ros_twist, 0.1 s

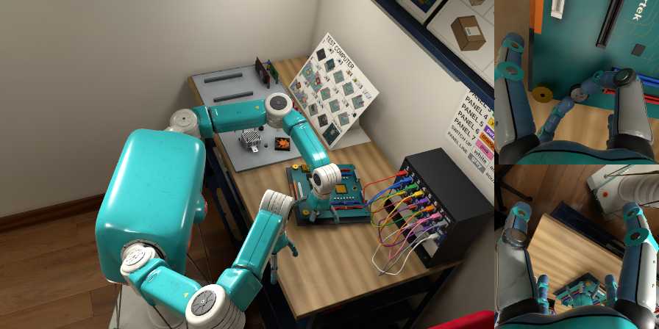R 365 -177 242, 0 -1 -100, -24 97 -1, 126, tips 0 -73 123, 72 0 123, 0 72 123, -72 0 123. L 525 142 32, -1 6 -100, 32 94 6, 16, tips 0 16 108, 79 0 120, 0 -13 107, -80 0 120. Base. Camera 312 -854 1326, -2 68 -73, 99 9 5

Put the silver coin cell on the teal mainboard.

right_twist: {linear: {x: 0.000, y: 0.000, z: 0.000}, angular: {x: 0.00, y: 0.00, z: 0.00}}
right_gripper: {position: 0.126}
right_thumb: {thumb_x: 0.000, thumb_y: 0.000, thumb_z: 0.000}
right_index: {index_x: 0.000, index_y: 0.000, index_z: 0.000}
right_middle: {middle_x: 0.000, middle_y: 0.000, middle_z: 0.000}
right_ring: {ring_x: 0.000, ring_y: 0.000, ring_z: 0.000}
left_twist: {linear: {x: -0.005, y: -0.008, z: 0.042}, angular: {x: 0.00, y: 0.00, z: 0.00}}
left_gripper: {position: 0.001}
left_thumb: {thumb_x: 0.000, thumb_y: 0.000, thumb_z: 0.000}
left_index: {index_x: 0.000, index_y: 0.000, index_z: 0.000}
left_middle: {middle_x: 0.000, middle_y: 0.000, middle_z: 0.000}
left_ring: {ring_x: 0.000, ring_y: 0.000, ring_z: 0.000}
cmd_vel: {linear: {x: 0.000, y: 0.000}, angular: {z: 0.00}}
